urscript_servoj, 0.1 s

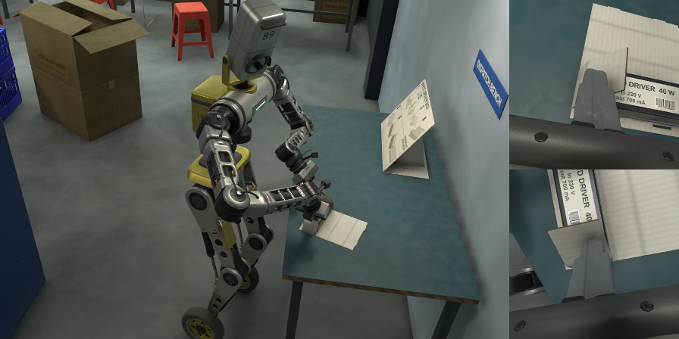R joints 68 51 -92 110 -92 49 -34, 394 -93 75, 2 53 -85, 100 -4 0, 0. L joints 24 26 -76 127 -23 -92 74, 370 49 78, 80 -3 -60, -4 -100 0, 0. Torso joints 445. Base. Camera 756 -1457 1257, -33 74 -58, 90 44 5
servoj([1.1838, 0.8835, -1.5972, 1.9143, -1.6080, 0.8637, -0.6010]) # right
rq_move(255) # right
servoj([0.4103, 0.4601, -1.3341, 2.2085, -0.3971, -1.6072, 1.2871]) # left
rq_move(255) # left
set_torso([0.445])
set_base([0.000, 0.000, 0.0000])

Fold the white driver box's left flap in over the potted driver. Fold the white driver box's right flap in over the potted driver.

servoj([1.1676, 0.8461, -1.6075, 1.8936, -1.6390, 0.8448, -0.5770]) # right
rq_move(254) # right
servoj([0.3977, 0.4335, -1.3593, 2.1537, -0.4404, -1.5809, 1.3123]) # left
set_base([0.000, 0.000, -0.0001])
